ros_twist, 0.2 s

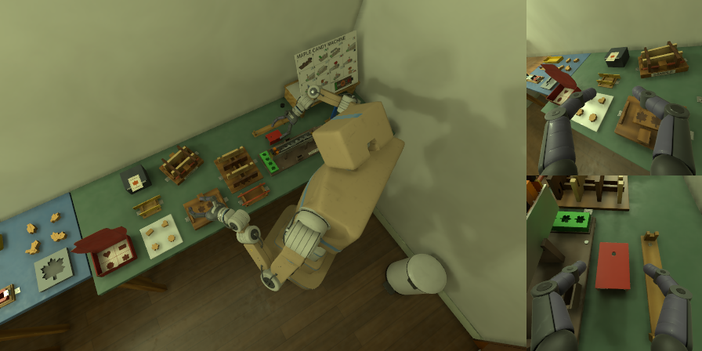R 457 -307 56, 34 69 -64, 89 -45 0, 82, tips 0 -49 146, 0 50 147. L 481 339 241, 92 10 -37, -1 -96 -28, 51, tips 0 34 145, 0 -33 146. Base. Camera 31 510 1303, 24 -38 -89, -84 -55 1

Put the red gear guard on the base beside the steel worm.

right_twist: {linear: {x: 0.021, y: 0.043, z: -0.105}, angular: {x: 0.00, y: 0.00, z: 0.00}}
right_gripper: {position: 0.077}
right_thumb: {thumb_x: 0.000, thumb_y: -0.007, thumb_z: 0.000}
right_index: {index_x: 0.000, index_y: -0.015, index_z: 0.000}
left_twist: {linear: {x: 0.000, y: 0.000, z: 0.000}, angular: {x: 0.00, y: 0.00, z: 0.00}}
left_gripper: {position: 0.051}
left_thumb: {thumb_x: 0.000, thumb_y: 0.000, thumb_z: 0.000}
left_index: {index_x: 0.000, index_y: 0.000, index_z: 0.000}
cmd_vel: {linear: {x: 0.000, y: 0.000}, angular: {z: 0.00}}
